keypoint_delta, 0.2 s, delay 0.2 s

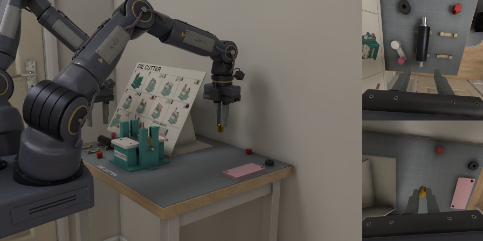R 129 308 1264, 0 100 0, 76 0 -65, 15. L -291 340 1397, 0 100 -1, -79 0 -62, 50. Base. Camera 422, 0 23 97, 100 -1 0

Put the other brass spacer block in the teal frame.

R426440495511500492487500510 L500500500 B500500500
